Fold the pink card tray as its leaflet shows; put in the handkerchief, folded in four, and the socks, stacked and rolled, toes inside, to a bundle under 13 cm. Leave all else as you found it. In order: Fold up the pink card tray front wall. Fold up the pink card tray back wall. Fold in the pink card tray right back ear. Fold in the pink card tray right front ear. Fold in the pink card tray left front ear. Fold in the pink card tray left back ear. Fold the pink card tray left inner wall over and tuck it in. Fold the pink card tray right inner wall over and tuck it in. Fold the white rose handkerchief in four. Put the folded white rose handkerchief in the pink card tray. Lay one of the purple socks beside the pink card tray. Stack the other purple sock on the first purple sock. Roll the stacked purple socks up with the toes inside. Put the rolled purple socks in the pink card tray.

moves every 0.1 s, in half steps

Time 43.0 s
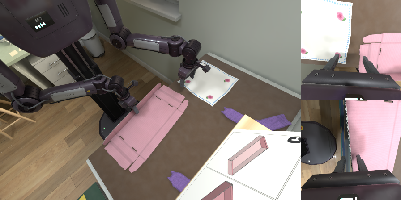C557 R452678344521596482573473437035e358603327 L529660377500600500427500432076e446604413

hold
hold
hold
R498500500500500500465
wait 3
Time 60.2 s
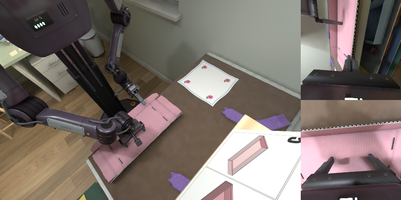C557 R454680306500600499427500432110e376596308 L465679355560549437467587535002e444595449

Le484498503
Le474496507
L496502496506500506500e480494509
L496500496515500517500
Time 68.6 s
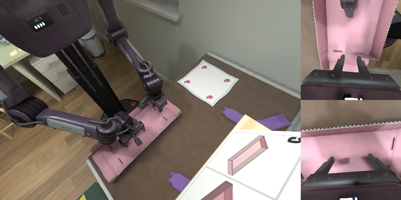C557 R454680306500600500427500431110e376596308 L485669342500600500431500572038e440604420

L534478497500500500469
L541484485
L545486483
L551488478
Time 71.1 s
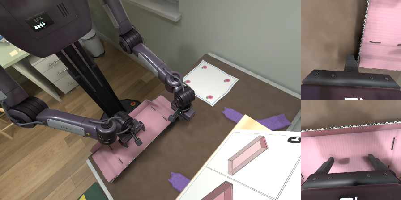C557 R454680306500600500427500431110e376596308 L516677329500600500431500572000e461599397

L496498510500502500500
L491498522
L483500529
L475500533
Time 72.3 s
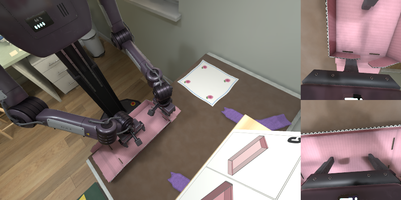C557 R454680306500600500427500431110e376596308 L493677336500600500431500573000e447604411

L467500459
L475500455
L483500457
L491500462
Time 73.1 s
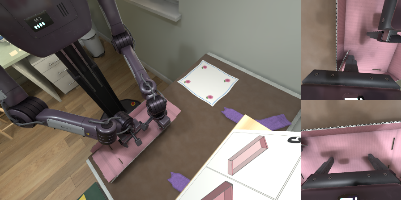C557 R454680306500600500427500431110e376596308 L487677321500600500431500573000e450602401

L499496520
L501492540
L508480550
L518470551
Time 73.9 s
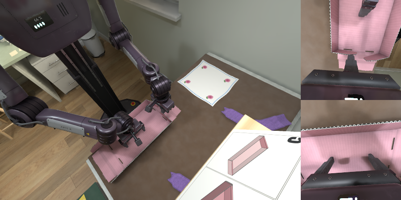C557 R454680306500600500427500431110e376596308 L493666336500600499431500573000e445604412

L504482502
hold
hold
hold
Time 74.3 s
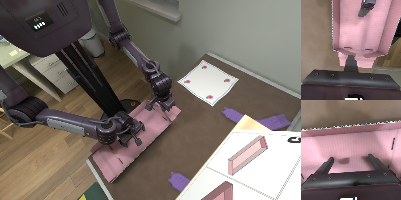C557 R454680306500600500428500431110e376596308 L494663336500600500431500573000e444604412

L500500502
R494510502500500500471
R494490504
R494466502500500500460
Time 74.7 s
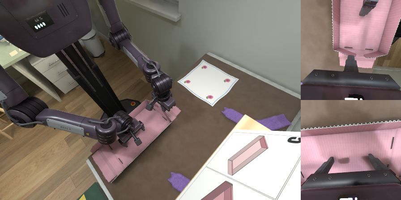C557 R453678307500600500428500431110e375597309 L494664336500600500431500573000e444604412

R496454498500500500460
R494458496500500500460 L494498500500500500519
R490460490500500500460 L482498491
R487462482500500500460 L471498483500500500538
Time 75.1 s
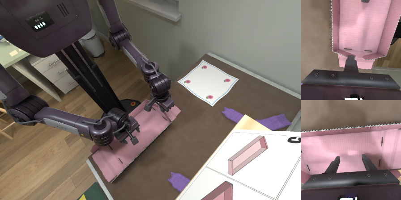C557 R452669305501600500428500431070e374597311 L492663335500600500431500573000e444604412

R487470476500500500460 L469498479
R487478476500500502460 L471498481
R493480478500500500460e509508528 L471500483
R487480472500500500464e508520564 L465504479500500500524
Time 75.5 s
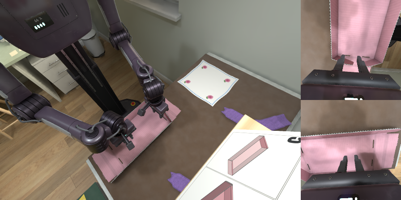C557 R450664299501600500428501431014e375598314 L485664330500600500431500573044e444604412

R475482459e512516562 L453508470
R472482445e511508538 L447516466498500500525
R472484437e509502516 L447526464
R474490435e504498496 L453536468500500500509
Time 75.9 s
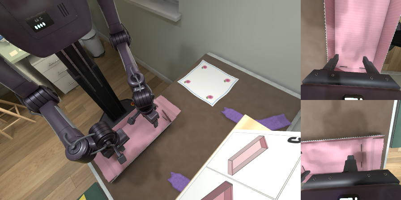C557 R444660286500600500428501431000e377601324 L474668323500600500431500573080e445604409

R480494433e499496482 L465544477
R482498431e495494472 L477544483
R484502433e491492464 L484542491
R486508436e490490454 L490532496
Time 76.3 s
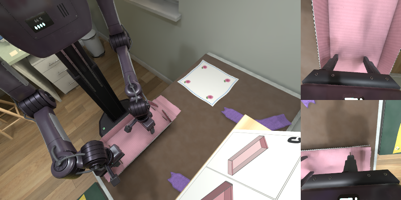C557 R440661271500600501428500431000e376600319 L469678320500600500431500573080e446603405

R490514438e488484444 L496520500
R494522442 L498510502
R496530452 L500508502
R497536464 L500508502
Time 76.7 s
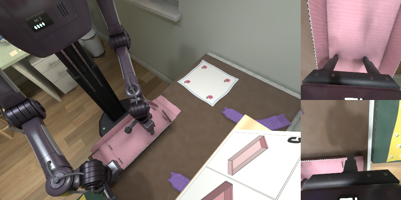C557 R439667258500600500428500431000e374596307 L469680319500600500431500573079e446603404

R501540474
R501542484
R500538494
R498528502
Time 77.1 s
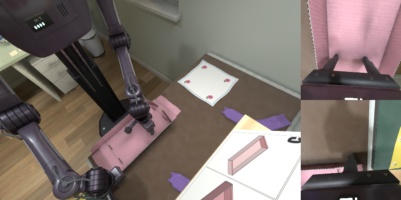C557 R439675255500600500428500431000e374593302 L469680319500600500431500573079e446603404

hold
R500500502
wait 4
R502498504
hold
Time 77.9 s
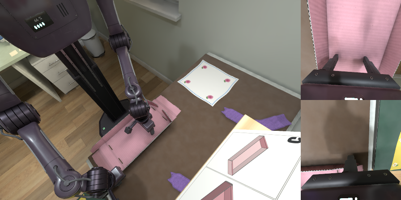C557 R439677255500600500428500431000e373593302 L469680319500600500431500573079e446603404

R502498502
hold
hold
R488498508
R475498515
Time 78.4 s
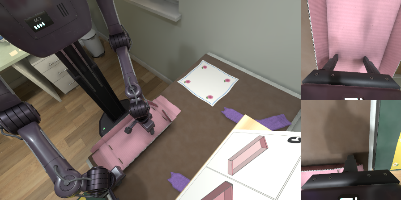C557 R438677256500600500428500431000e373594302 L469680319500600500431500573079e446603404

R467500523
R467500529500502500500
R469500539
R474500547
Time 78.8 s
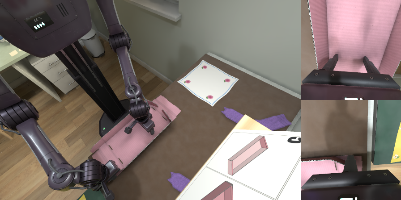C557 R431677262500600500427500432000e365598308 L469680319500600500431500573079e446603404

R484500554
R496500556
R506500554
R516500553
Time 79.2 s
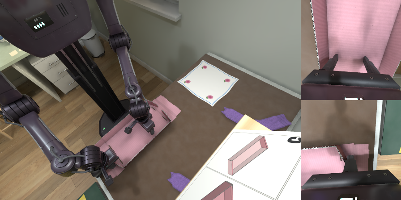C557 R430677274500600500427500432000e360600315 L469680319500600500431500573079e446603404

R528500549
R539500543
R543500533
R545500524
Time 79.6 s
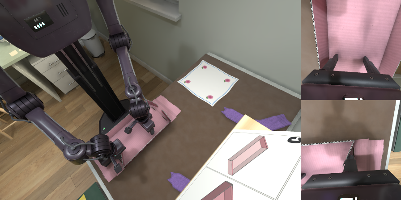C557 R438677283500600500427500432000e363601318 L469680319500600500431500573079e446603404

R544498513
R538498505
R530498499
R524498497
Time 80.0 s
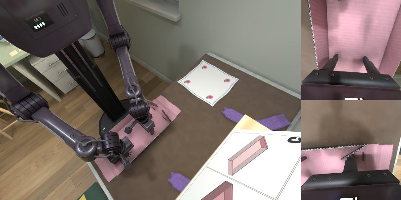C557 R445677284500600500427500432000e370600316 L469680319500600500431500573079e446603404

hold
R500498500
R480496503
R460490503
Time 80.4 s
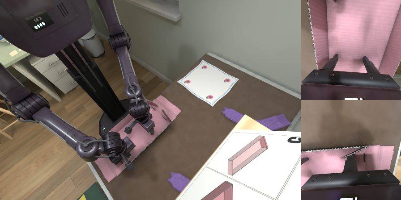C557 R446676284500600500427500432000e370600317 L469680319500600500431500573079e446603404

R450480496
R450468486
R455460478
R463458477e509506524
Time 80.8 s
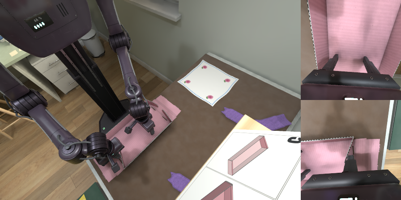C557 R435670282501600500427500432000e364602323 L469680319500600500431500573079e446603404

R466468491
R466478507
R461482517
R455484523e490504558
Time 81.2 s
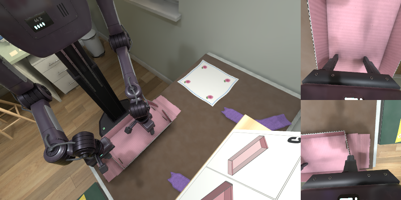C557 R427664282501600500427500432000e365604332 L469680319500600500431500573079e446603404

R449488528e480502567
R445490532e474498563
R443492534
R443498536
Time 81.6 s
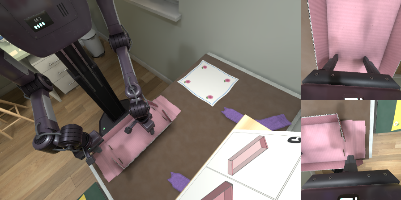C557 R415661288501600500427500432000e359603346 L469680319500600500431500573079e446603404

R441506538e445490544
R443512538
R449522536
R455532531
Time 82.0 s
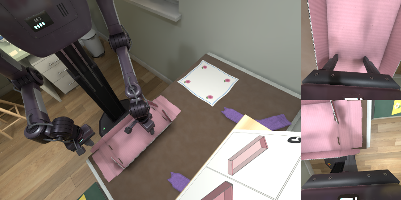C557 R402664297500600500427500432000e344600353 L469680319500600500431500573079e446603404

R467542523
R477546515
R488544508
R496536504
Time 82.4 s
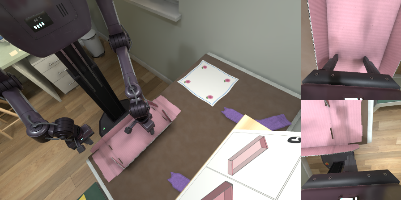C557 R397673300500600500427500432000e328596343 L469680319500600500431500573079e446603404

R500520502
hold
hold
hold
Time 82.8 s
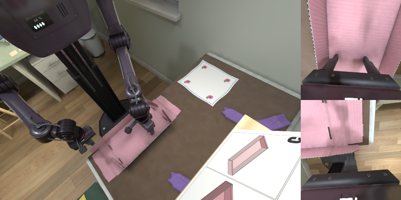C557 R397677300500600500427500432000e327596340 L469680319500600500431500573079e446603404

R506498488
R513498474
R521500469
R527500467
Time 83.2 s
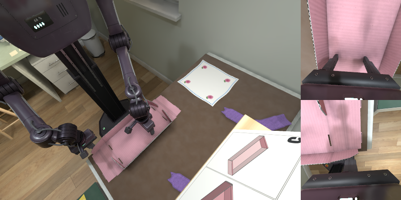C557 R400677295500600500427500432000e331598339 L469680319500600500431500573079e446603404

R537498469
R545498473
R551500484
R552500492
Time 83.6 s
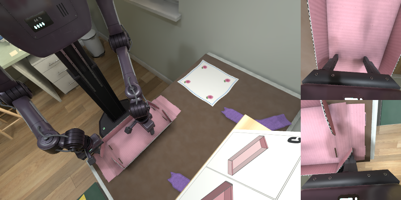C557 R411677289500600500427500432000e341601335 L469680319500600500431500573079e446603404

R554500504
R554498516
R547498528
R541500535
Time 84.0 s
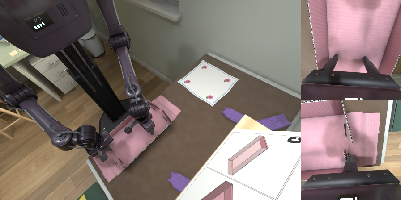C557 R421677293500600500427500431000e348603332 L469680319500600500431500573079e446603404

R535500543
R527498545
R515500545
R505500540
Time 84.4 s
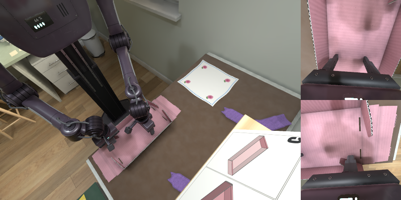C557 R426677303500600500427500432000e348603333 L469680319500600500431500573079e446603404

R501500532
R499500524
R498500514
R498498502
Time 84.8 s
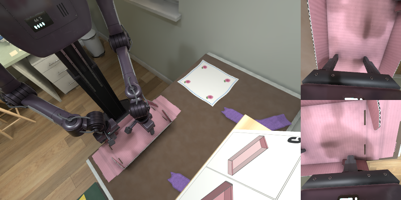C557 R426677307500600500427500432000e346602333 L469680319500600500431500573079e446603404

R501496482
R499490462
R492478452
R484468451
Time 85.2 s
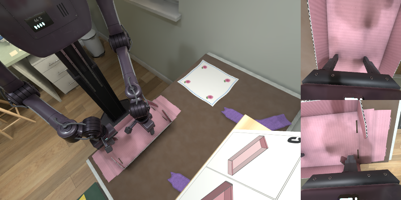C557 R425673298500600500427500432000e349603335 L469680319500600500431500573079e446603404

R475460457
R473458467
R483474481
R494492494
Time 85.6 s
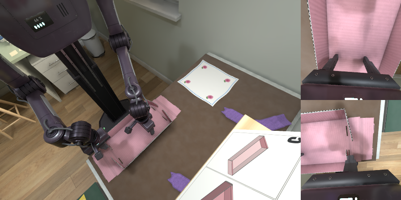C557 R421667292501600500427501432000e353603342 L469680319500600500431500573079e446603404

hold
hold
hold
R490494496500502490510
R478490489503504478511e489496526
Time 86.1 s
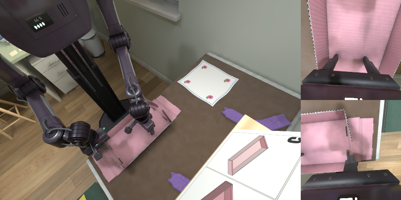C557 R420666291503600500427503432000e352603343 L469680319500600500431500573079e446603404

R468492487503506474500e491494534
R462494485503506474517e493494538 L498506504
R454496486503506474500e495494536 L496506508
R448498488503506476506e493492528 L490506512
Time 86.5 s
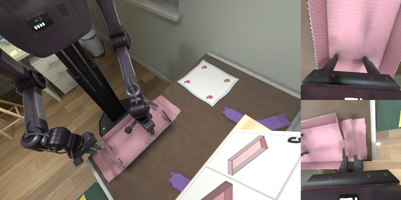C557 R412665288523597502426519436017e350602351 L469680319500600500431500573079e446603404

R444504490503504476500 L485506520
R442508492503504474506 L481506521
R440514492503506474500e452490500 L481506523
R442520494503506476505e430484490 L481506523
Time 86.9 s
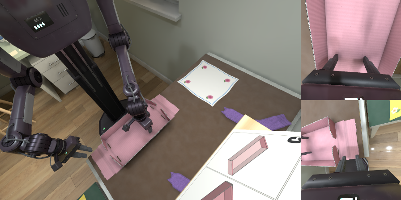C557 R399667286542591503429535439029e343600354 L466680322500600500431500573079e444604408

R444526494503506476500e426480486 L481506523
R446532496503506474506e446484488 L483506523
R454536498503506474500e472492489 L483506523
R462540499503506474500e477494479 L485506522
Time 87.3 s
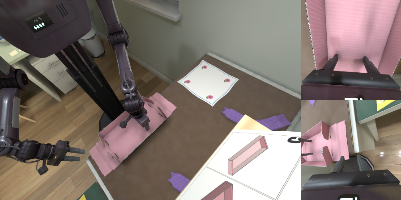C557 R387674284559581503435550443040e331597352 L462680326500600500431500573079e443604412

R472546501503506474500e477494469 L487506520
R482548503503506476500 L489506516
R496546504501504482500 L492506512
R508542508500502486500
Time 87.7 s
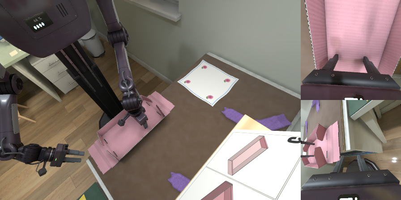C557 R383683285572570502442562447040e329597344 L460680328500600500431500573079e442604415

R520530513
R526516513
R518506511
hold
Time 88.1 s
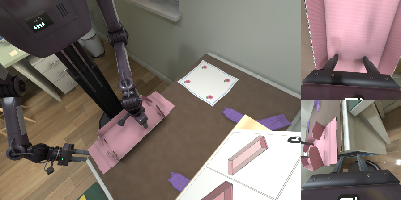C557 R387689286575566502445564447040e332598343 L460680328500600500431500573079e442604415

hold
hold
hold
R504494502 L500508506
R508490504 L500512504
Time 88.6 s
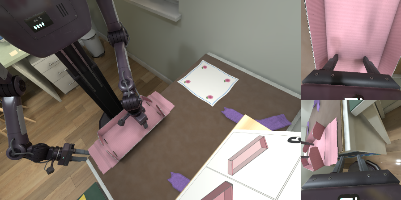C557 R388689287575567502444564447040e332598343 L460680328500600500431500573079e442604415

R510490506 L500514502
R510488504 L500516502
R508476504
R508464504
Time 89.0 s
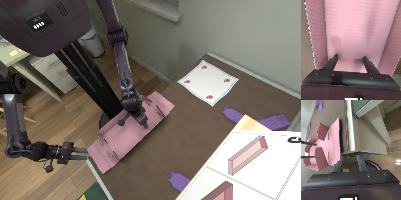C557 R389685288575567502444564447039e332598346 L460680328500600500431500573079e443604414

R510460506
R514458508 L500516502
R518458513
R520462515
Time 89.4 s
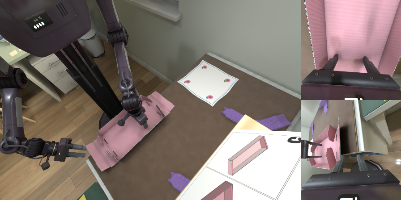C557 R391676290574567502444564447039e331596352 L460680328500600500431500573079e443604414

R521466517e495492526
R521470517e485488522
R525474521e489490522
R525478521
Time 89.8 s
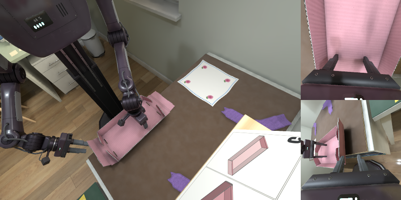C557 R395670293574567502444564447039e329594357 L460680328500600500431500573079e443604414

R518486515
hold
hold
hold
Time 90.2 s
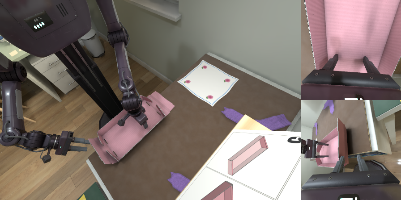C557 R397668295575567502444564447040e329594359 L460680328500600500431500573079e443604414

R516494513
R529488525
R535490533500502500500
R539496535
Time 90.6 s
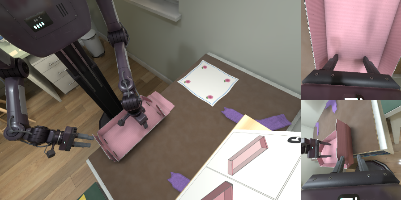C557 R402666300575566501444564448040e331593364 L460680328500600500431500573079e443604414

R539504535
R537510533
R531510527
R525506523
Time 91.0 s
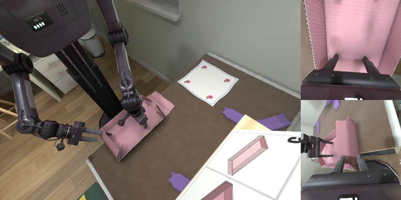C557 R409668306575566501444564448039e334592369 L460680328500600500431500573079e443604414

R518502515
hold
hold
hold
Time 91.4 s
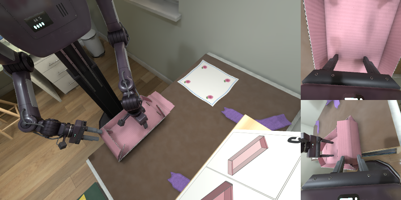C557 R410668307575567501444564448039e335592370 L460680328500600500431500573079e443604414

hold
hold
hold
R488490488
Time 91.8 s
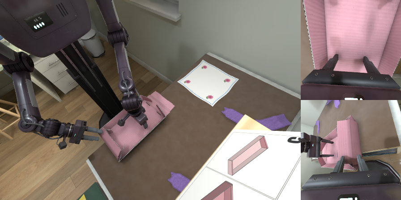C557 R410667307575566501444564448040e335592370 L460680328500600500431500573079e443604414

R473480473
R463486463
R459496459e485506467
R459506459e487508466
